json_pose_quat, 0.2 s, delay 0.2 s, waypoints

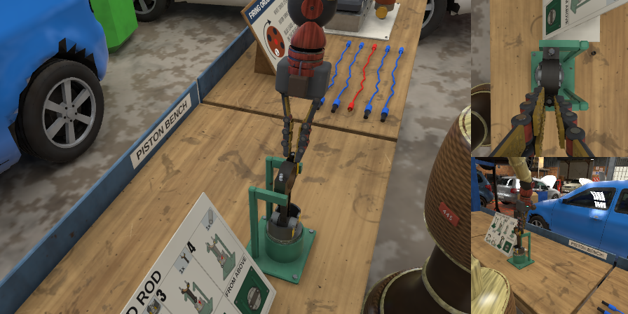R 568 -103 291, 14 14 -98, 78 -62 2, 12. Base. Camera 845 473 814, -20 -73 -65, -95 30 -5
{"arm": {"position": [0.568, -0.103, 0.291], "rotation": [0.034, -0.896, -0.432, -0.095], "gripper": 0.012}, "base": [0.000, 0.000, 0.000]}

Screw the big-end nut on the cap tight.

{"arm": {"position": [0.566, -0.101, 0.291], "rotation": [0.059, -0.972, -0.215, -0.081], "gripper": 0.007}}
